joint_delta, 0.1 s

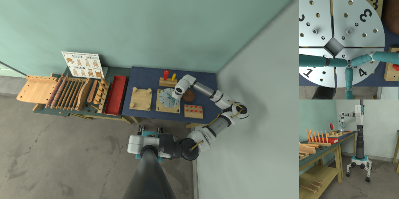R joints 95 57 -95 116 -90 87 -1, 424 -188 937, 0 0 -100, -49 -87 0, 8, tips 0 -10 167, 9 5 168, -9 5 168. Torso joints 351. Base. Camera 65 -2 1850, 36 4 -93, 11 -99 0

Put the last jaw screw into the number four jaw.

R496501498502496496501497t500501500i498499499m501499499 B500500500
